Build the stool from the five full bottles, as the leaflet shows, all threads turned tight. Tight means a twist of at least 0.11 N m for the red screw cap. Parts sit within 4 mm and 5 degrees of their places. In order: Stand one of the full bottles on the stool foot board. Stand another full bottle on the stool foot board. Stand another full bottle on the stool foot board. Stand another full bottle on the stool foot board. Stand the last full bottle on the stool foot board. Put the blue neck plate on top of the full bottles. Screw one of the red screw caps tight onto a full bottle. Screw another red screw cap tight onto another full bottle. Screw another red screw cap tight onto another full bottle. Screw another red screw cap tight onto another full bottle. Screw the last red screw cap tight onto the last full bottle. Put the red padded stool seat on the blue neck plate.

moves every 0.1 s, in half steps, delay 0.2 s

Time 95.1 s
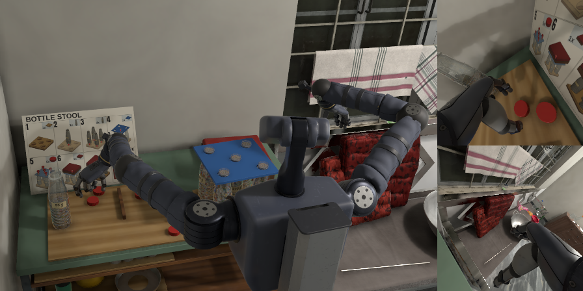C533 R622741663500600500576500565096t515488623i521606624m504606625r488607622l472604602e666691596 L405801631500600500591500542068t515494624i524412625m506412625r490460567l479461559e452730567

L498524500t500495500i500505500m500505500
L498546500
L500548500t500495500i500505500m500505500
L500532502t500496500i500505500m500505500
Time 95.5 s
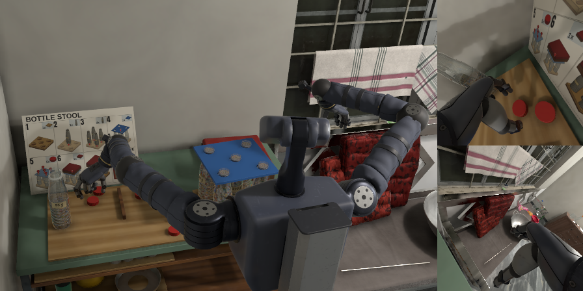C533 R622741663500600500576500565096t515488623i521606624m504606625r488607622l472604602e666691596 L405806631500600500591500542061t515491624i524415625m506415625r490460567l479461559e454734568

L500516500t500496500i500505500m500505500
L500506498t500496500i500505500m500505500
L500502500t500496500i500505500m500505500
Lt500496500i500505500m500505500
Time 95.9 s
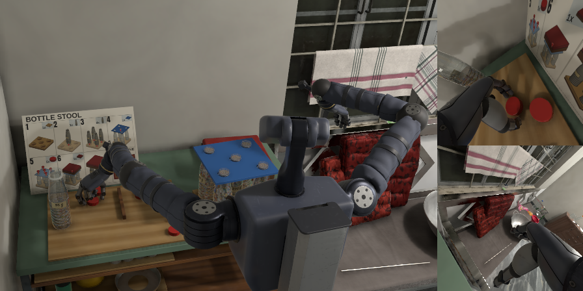C533 R622741663500600500576500565096t515488623i521606624m504606625r488607622l472604602e666691596 L405810631500600500591500542050t515486624i524421625m506421625r490460567l479461559e455737569

Lt500496500i500505500m500505500
Lt500496500i500505500m500505500
Lt500496500i500505500m500505500
Lt500501500i500505500m500505500
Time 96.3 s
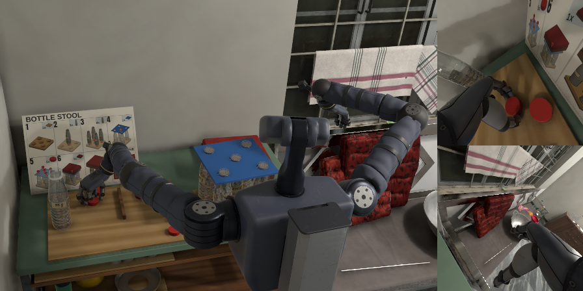C533 R622741663500600500576500565096t515488623i521606624m504606625r488607622l472604602e666691596 L405810631500600500591500542040t515482624i524427625m506427625r490460567l479461559e455738569

Lt500495499i500502499m500502499r500500499
Lt501486498i499504499m500504498r500500497l500500498
Lt502478495i499507498m500506497
Lt502479495i499509498m500508497r500500497l501500497
